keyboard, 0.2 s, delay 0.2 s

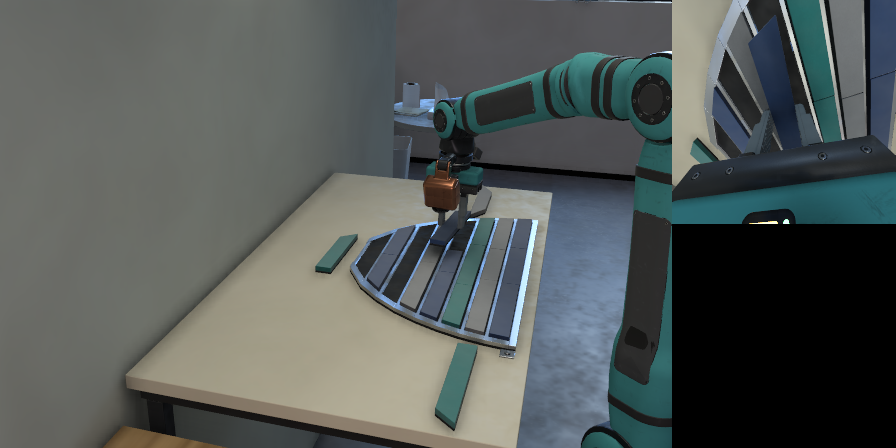R 245 587 1486, -1 100 -1, 91 1 -42, 32. Camera 1449, 0 37 93, 100 1 0

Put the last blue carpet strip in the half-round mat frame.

> d4 f2 w5 q1 x32
